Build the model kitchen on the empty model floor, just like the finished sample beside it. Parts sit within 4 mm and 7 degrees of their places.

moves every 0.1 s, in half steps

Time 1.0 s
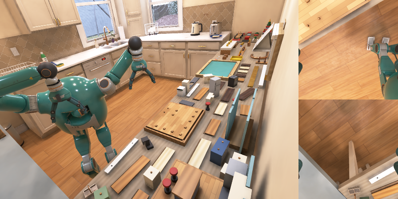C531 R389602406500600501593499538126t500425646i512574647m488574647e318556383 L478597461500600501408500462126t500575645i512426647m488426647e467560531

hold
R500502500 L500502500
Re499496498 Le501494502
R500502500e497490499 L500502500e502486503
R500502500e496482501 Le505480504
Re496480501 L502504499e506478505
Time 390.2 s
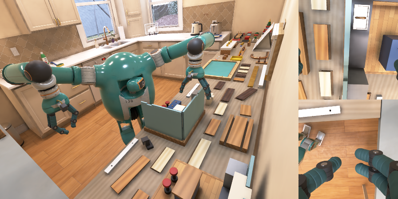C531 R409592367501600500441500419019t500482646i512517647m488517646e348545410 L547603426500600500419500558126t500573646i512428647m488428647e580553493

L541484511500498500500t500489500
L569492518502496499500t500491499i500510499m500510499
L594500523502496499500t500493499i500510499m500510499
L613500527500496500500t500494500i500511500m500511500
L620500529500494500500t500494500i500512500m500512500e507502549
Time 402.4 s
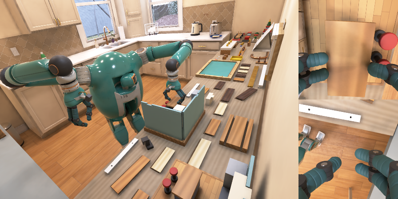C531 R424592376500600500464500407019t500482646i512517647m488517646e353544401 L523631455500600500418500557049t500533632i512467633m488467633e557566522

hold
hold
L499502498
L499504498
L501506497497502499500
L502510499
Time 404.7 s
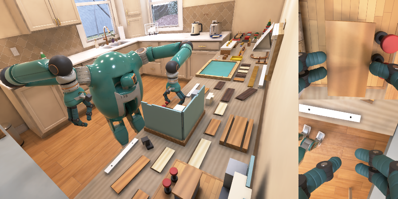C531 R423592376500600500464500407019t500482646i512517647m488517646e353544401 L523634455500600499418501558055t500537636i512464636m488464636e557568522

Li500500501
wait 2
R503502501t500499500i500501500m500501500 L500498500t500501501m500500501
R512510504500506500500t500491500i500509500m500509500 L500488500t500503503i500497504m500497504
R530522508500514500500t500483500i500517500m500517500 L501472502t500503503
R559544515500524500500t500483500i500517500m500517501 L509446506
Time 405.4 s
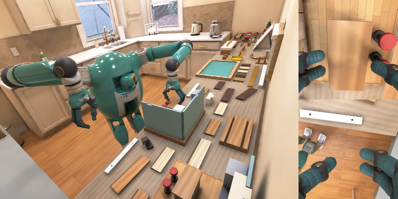C531 R427594377501600500460500408032t500475646i512524647m488524646e355544400 L523631455500600499418501558060t500539638i512461640m488462639e557566523

R585566522500536500500m500512500 L520424518
R604580528500544500500 L539412536
R616586532500550500500e606506471 L559408554
R622588533500552500500e619510476 L574406568t500501501
R622588533499552498500e624520483 L583408579
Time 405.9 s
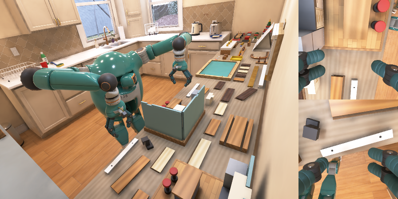C531 R458618385499600500423499436055t500463646i512535647m488536647e381546392 L538605469500600499418501558062t500540639i512461641m488461640e557556539

R610584529501548497500e614530489 L587418584
R595570525501542497500 L584430580
R566552518500530500500 L576454572
R541534511500518500500 L566478561503500501500
R519514504499508498500 L547492543
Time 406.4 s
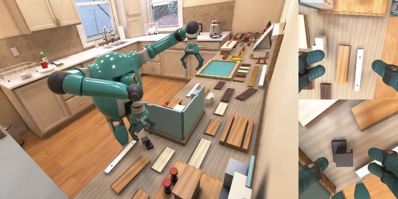C531 R478633390499600500408500461055t500463646i512535647m488536646e405553391 L559591488499600499418500558063t500541640i512461641m488461640e554552559

L527498525
L512500511
hold
hold
hold
R498504508
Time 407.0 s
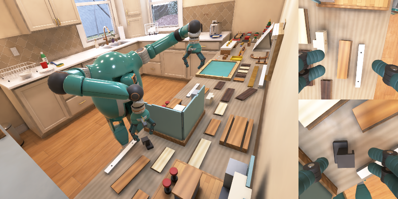C531 R478633390500600500408500461055t500463646i512535647m488536646e405554392 L561591490500600500418500558063t500541640i512461641m488461640e553553562

R497512517
R495526525502502499500
R496540529 L500500500
R498550521
R500550510t500504500i500495500m500496500
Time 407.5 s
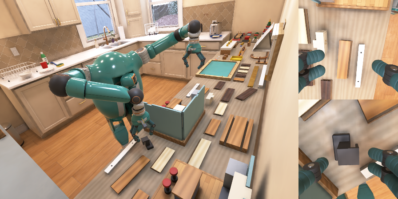C531 R477641396501600500407501462055t500463646i512536647m488536646e406557391 L561591490500600500418500558063t500541640i512461641m488461640e553553562

R500538500t500505500m500495500
R499524498t500505500i500495500
R500510500t500505500i500495500m500495500
Rt500503499i500497499m500498500
Rt500509498i500492498m500493499
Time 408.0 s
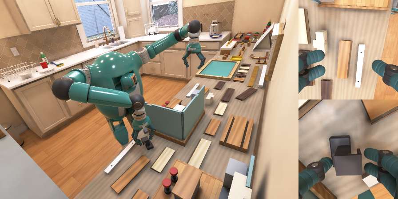C531 R477647397501600500408501462043t500469646i512529647m488530647e407560390 L561591490500600500418500558063t500541640i512461641m488461640e553553562

Rt500505500i500495500m500495500
Ri500496500
Rt500503501i500497501m500496501
Rt500503500i500498500m500498500
Rt500511497i500492498m500492498
Rt500518493i500486495m500486495
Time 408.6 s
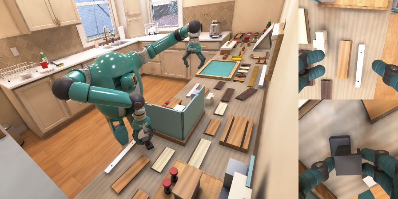C531 R477647397501600501408501462032t500475646i512524647m488525647e407560390 L561591490500600500418500558063t500541640i512461641m488461640e553553562

Rt500517494m500487496
Ri500486496m500487496
Rt500515495i500487497m500488497
Rt500514495i500488497
Rm500489497
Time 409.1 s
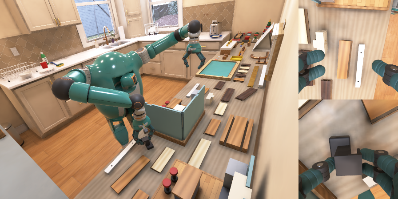C531 R477647397501600501408501462030t500477645i512523646m488524646e407560390 L561591490500600500418500558063t500541640i512461641m488461640e553553562

R500498500t500513496i500489497
R500486500
R500470500t500512496m500490497
R500444500e493466507
R500422500
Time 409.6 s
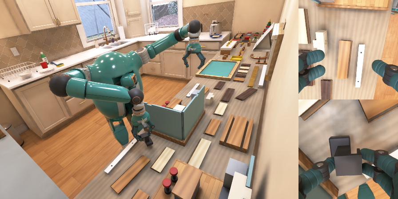C531 R477638396501600500407501462030t500476645i512523646m488524646e406556391 L561591490500600500418500558063t500541640i512461641m488461640e553553562

R500408500
R498406501
R500402500
R501404502
R501406502
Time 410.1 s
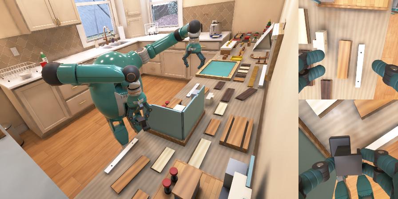C531 R477612397501600500407501462030t500476645i512523646m488524646e402545394 L561591490500600500418500558063t500541640i512461641m488461640e553553562

R503404505500496500500e499456520
R510412522498486501500
R521424544498476501500
R534450571501460502500
R542474590501448502500
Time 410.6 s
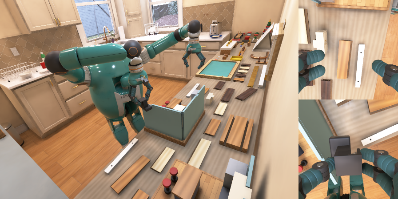C531 R483592409500600501419500441030t500476645i512523646m488524646e406536400 L561591490500600500418500558063t500541640i512461641m488461640e553552562

R542490590498448501500
R537498579498454501500
R524504556500468500500
R514510531502482499500
R506528513502492499500e507506500
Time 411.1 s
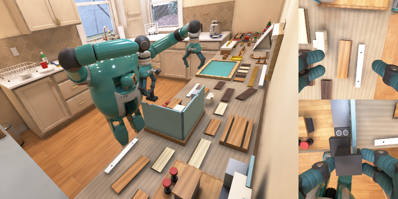C531 R490593425500600500442500419030t500476645i512523646m488524646e418535404 L561591490500600500418500558063t500541640i512461641m488461640e553552562

R502544503
R500542500
R500530500
R499516498
hold
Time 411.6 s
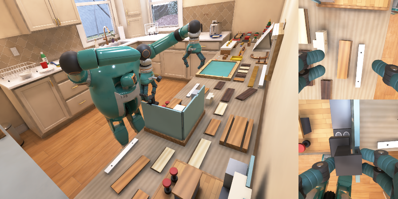C531 R490601425500600500442500418030t500476645i512523646m488524646e418538402 L561591490500600500418500558063t500541640i512461641m488461640e553552562

hold
hold
R499502498503500501500
R496506498506500501500
R494508495508500502500
R494508495509500503500
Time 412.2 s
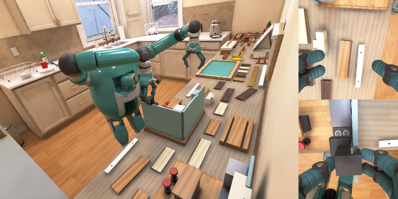C531 R489603424499600505442503419030t500476645i512523646m488524646e417540401 L561591490500600500418500558063t500541640i512461641m488461640e553552562

R494508495509502503500
R497508495507502503500
R499510498505500504500
R500512500503498505500
R500512500503500505500
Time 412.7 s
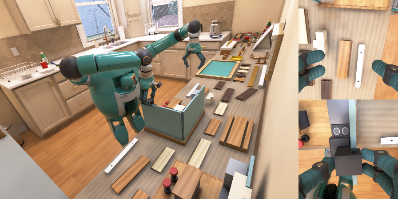C531 R488605423495599510442506419030t500476645i512523646m488524646e418543400 L561591490500600500418500558063t500541640i512461641m488461640e553552562

R500510500503500505500
R501510502501500504500
R503510501495500503500
R503510501493500505500
R501510502493500505500
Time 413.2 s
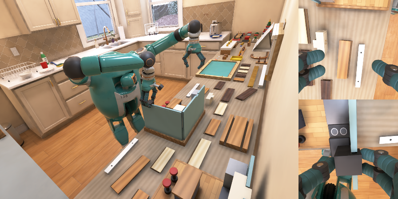C531 R489608423491599508441501419030t500476645i512523646m488524646e421544401 L561591490500600500418500558063t500541640i512461641m488461640e553552562

R503508501496500501500
R504504499496500498500
R502502499493500490500
R498504501490500485500
R497506502489500488500
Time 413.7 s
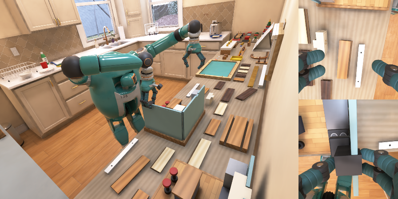C531 R489610423498600501441500419030t500476645i512523646m488524646e419543401 L561591490500600500418500558063t500541640i512461641m488461640e553552562

R498510501
R501510502498500497500
hold
hold
R500500500500500500500
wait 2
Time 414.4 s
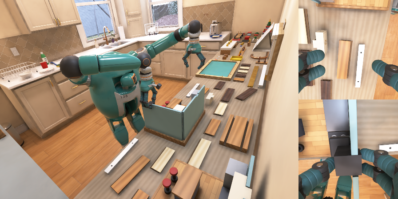C531 R489610424500600499441499419030t500476645i512523646m488523646e418542400 L561591490500600500418500558063t500541640i512461641m488461640e553553562

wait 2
Rt500507498i500494498m500495499
Rt500501500i500499500m500499500
Rt500499500i500501500m500501500
Rt500498500i500503500m500503500
Rt500497500i500504500m500504500
Rt500494500i500506500m500506500
hold
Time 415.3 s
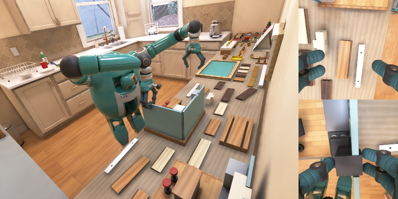C531 R489611424500600499441499419039t500472645i512527647m488528646e418542400 L561591490500600500418500558063t500541640i512461641m488461640e553552562

Rm500503500
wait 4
Lt500501500i500499500m500498501
Lt500509504i500491504m500491504
Lt500521507i500484506m500479507
Lt500527506i500474506m500471506
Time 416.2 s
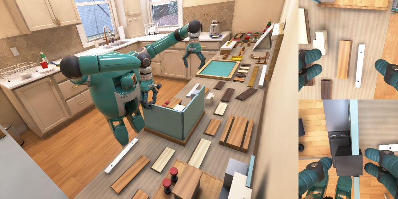C531 R489611424500600499441499419045t500468645i512531647m488531646e418542400 L561591490500600500418500558080t500549644i512453644m488452644e553552562

Lt500522502i500477503m500474502
Lt500513500
Li500490499
Lt500505499
Lt500504499
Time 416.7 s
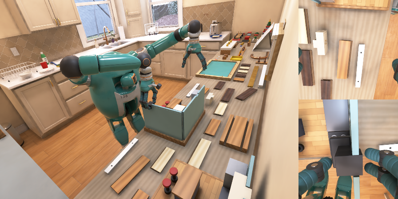C531 R489611424500600499441499419045t500468645i512531647m488531646e418542400 L561591490500600500418500558126t500573646i512427647m488426646e553552562

Lt500502499
R500494500 L504504499t500491500i500508500m500508500
R501480502 L515514494t500487500i500513500m500513500
R496460498 L534532486t500488500i500512500m500512500
R485434489 L556556476500498500500t500491500i500511500m500511500
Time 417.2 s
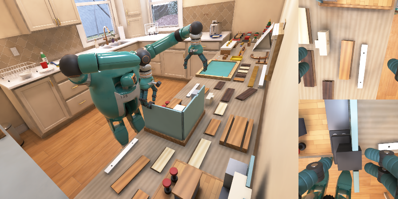C531 R489606424500600499441499419045t500468645i512531647m488531646e418540401 L565594489499600500418500558109t500563646i512438647m488438647e554554561

R467424474 L575574468t500494500i500511500m500512500
R444432458 L586584463501498497500t500494500i500512500m500512500
R424454446 L578588466t500495500i500511500m500512500
R407476433e402496480 L560594474501498497500t500494500i500512500m500512500
R401494430e394504483 L536588485t500493500i500511500m500511500
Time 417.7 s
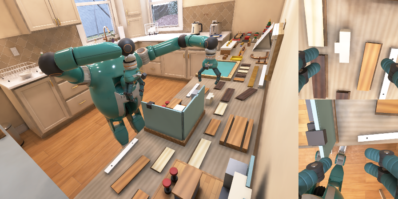C531 R472591411501600499441500419045t500468645i512531647m488531646e398536398 L585617480500600501417499556084t500555646i512453647m488454647e558564550

R401498430e393516486 L515580494t500492500i500505500m500505500
R400500428e396518494 L504564499t500491500i500505500m500504500
R399502427e399518501 L500546500t500491500
R399502427501500502500e404520508 L500526500t500502500i500501500
R401500427 Lt500499500i500505500m500505500
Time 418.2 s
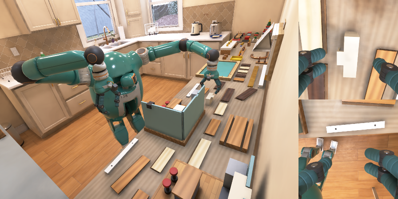C531 R445591392501600500441500419045t500468645i512531647m488531646e369541397 L587633479500600500417500556066t500544646i512461647m488461647e559569549

R405500429 Lt500496500i500501500m500501500
R415502437 L500502500t500495500i500503500m500502500
R433500452 Lt500499500i500499500m500499500
R456500467 Lt500498500
R475500481
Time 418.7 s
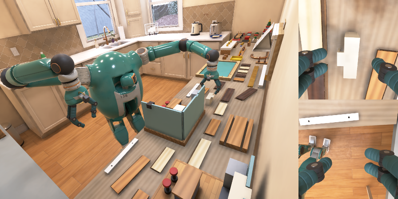C531 R425591377501600500441501419045t500468645i512531647m488531646e353545401 L587633479500600500417500556062t500542646i512463647m488463647e559569548

Lm500499500
hold
hold
hold
L507512510
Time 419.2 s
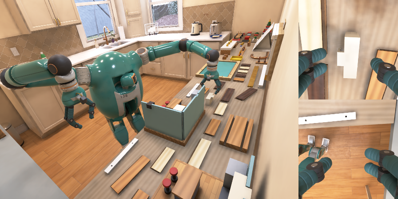C531 R423591376500600500441500419045t500468645i512531647m488531646e353546401 L587633479500600500417500556061t500540646i512462647m488462647e559569548

L514526520
L515548521
L509560513t500496500i500504500m500504500
L505552507t500495500i500505500m500505500
L501534502i500505500m500505500
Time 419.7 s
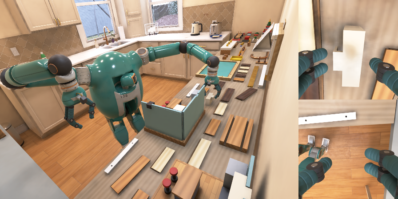C531 R423591376500600500441500419045t500468645i512531647m488531646e353546401 L589645483500600500417500556056t500538646i512464647m488464647e559574550

L500516500t500495500i500505500m500505500
Lt500496499i500503500m500503500
L500500500t500490498i500507499m500507499
Lt500494500i500505500m500505500
Lt500495500i500505500m500505500
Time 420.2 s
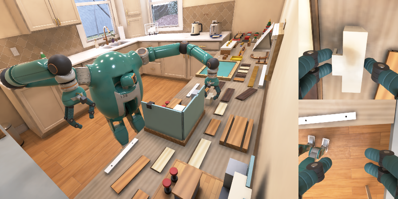C531 R423591376500600500441500419045t500468645i512531647m488531646e353546401 L589647483500600500417500556040t500529645i512471646m488471646e559574550

Lt500500501i500501500m500501500
Lt500492498i500506499m500505499
Lt500484495i500512497m500511497
Lt500481493i500514496m500514496
Lt500484494i500513496
Lt500484495i500514496
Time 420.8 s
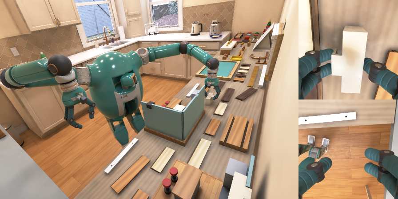C531 R423591376500600500441500419045t500468645i512531647m488531646e353546401 L589647483500600500417500556036t500526645i512473646m488473646e559574550

Lt500485496i500513497m500513497
hold
Lt500486496m500512497
L500492500i500512497
L500480500t500486496i500511497m500511498
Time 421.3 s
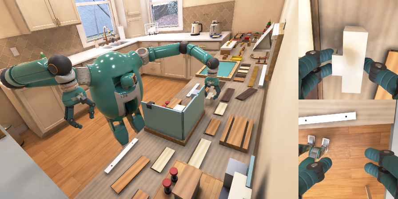C531 R423591376500600500441500419045t500468645i512531647m488531646e353546401 L589646483500600500417500556036t500526645i512473646m488473646e559574550

L500458500t500487496
L500434500i500510498m500510498
L500416500
L499412498t500488497e496462501
L499408498
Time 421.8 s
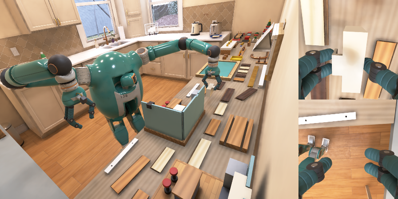C531 R423591376500600500441500419045t500468645i512531647m488531646e353546401 L589626483501600500417500556036t500527645i512473647m488473647e559567551

L500406500m500509498
L497406495t500489497i500509498
L488406486499500503500
L474410469
L457414447m500508498
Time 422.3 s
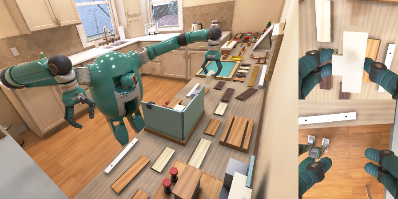C531 R423591376500600500441500419045t500468645i512531647m488531646e353546401 L585600478499600500417500556036t500527645i512473647m488473647e557559547

L443430428
L432454416
L425476408500502500500e491482426
L424490407
L424498407
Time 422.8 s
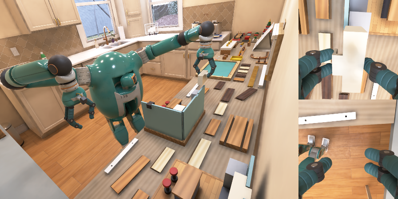C531 R423591376500600500441500419045t500468645i512531647m488531646e353546401 L566591455500600500418500557036t500527645i512473647m488473647e555554528

L423498405
L428500413500502500500
L438502428
L455502446
L475506467
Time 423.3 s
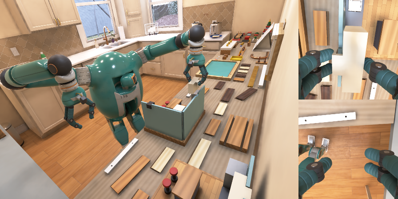C531 R423591376500600500441500419045t500468645i512531647m488531646e353546401 L549591435500600500418500557036t500527645i512473647m488473647e548553508

L486520483
L497538495
R500500500 L500546500
L500536500
L500522500
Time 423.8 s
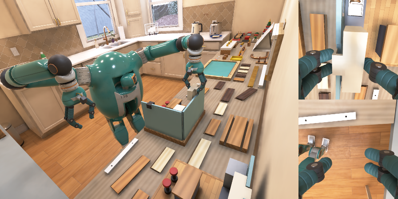C531 R423591376500600500441500419045t500468645i512531647m488531646e353546401 L548600434500600500418500557036t500527645i512473647m488473647e549557507

hold
hold
hold
L502502499499500503500
L505504497497500507500
L507506495497500509500
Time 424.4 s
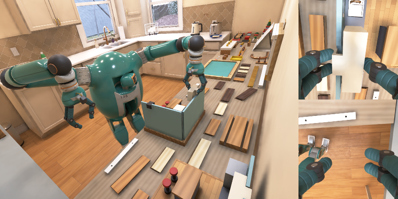C531 R423591376500600500441500419045t500468645i512531647m488531646e353546401 L549602433498600499418498557036t500527645i512473647m488473647e550559507

L507508493497500509500
L505508494496500508500
L502508496496502505500
L500510500496500505500
L501512502495500503500
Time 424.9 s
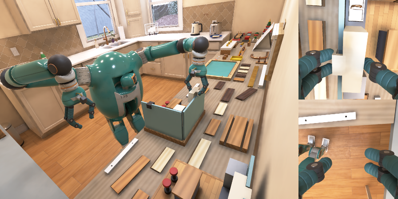C531 R423591376500600500441500419045t500468645i512531647m488531646e353546401 L549604432491599496419495558036t500527645i512473647m488473647e550561508

L501512502495500503500
L500510500496500501500
L498510501496500498500
L498510501497500495500
L498510501497500495500
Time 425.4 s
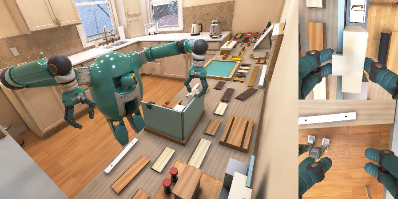C531 R423591376500600500441500419045t500468645i512531647m488531646e353546401 L549607432491599492419497558036t500527645i512473647m488473647e552563511

L498510501497500495500
L499506503501500497500
L501504504507500495500
L500504500512500489500
L499506498514500488500
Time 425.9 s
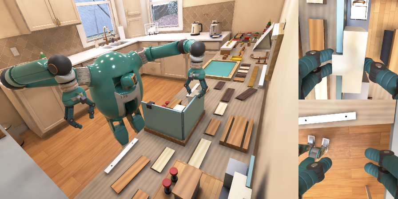C531 R423591376500600500441500419045t500468645i512531647m488531646e353546401 L549609433497600495419500558036t500527645i512473647m488473647e552563510

L499508498510500493500
L499510498505500497500
L500506500
hold
hold
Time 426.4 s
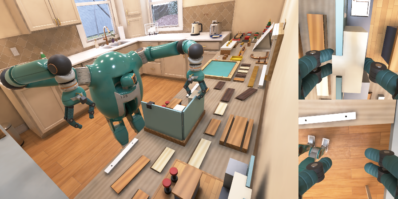C531 R423591376500600500441500419045t500468645i512531647m488531646e353546401 L549610433501600500419501558036t500527645i512473647m488473646e550562507

hold
hold
L500500500
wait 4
Lt500494499i500505499m500505499
Lt500499500i500501500m500501500
Lt500501500i500499500m500499500
Lt500502500i500497500m500497500
Lt500503500i500496500m500496500
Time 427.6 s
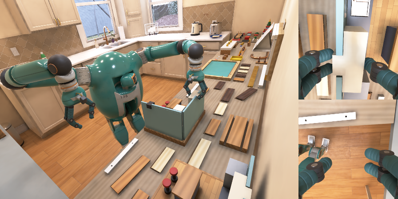C531 R423591376500600500441500419045t500468645i512531647m488531646e353546401 L549610433501600500419501558040t500529646i512472647m488472647e550562507

Lt500506500i500494500m500494500
hold
hold
hold
hold
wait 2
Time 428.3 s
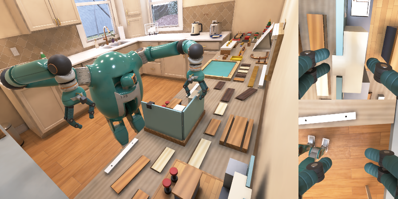C531 R423591376500600500441500419045t500468645i512531647m488531646e353546401 L549610433501600500419501558051t500535646i512466647m488466647e550562507

L502488499
L500472500
L494448502500504500500
L486430507500510500500
L464416518500520500500
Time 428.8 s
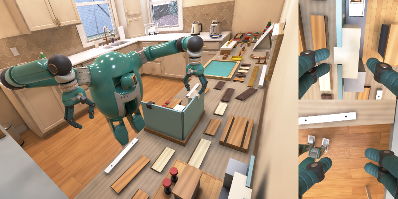C531 R423591376500600500441500419045t500468645i512531647m488531646e353546401 L548600433501600500421501561051t500535646i512466647m488466647e549557507

L443412530500530500500e492442520
L422416542500542500500e488426532
L406430547501550502500e488438532
L397452551501556502500e494462526
L399480550501554502500e501484519
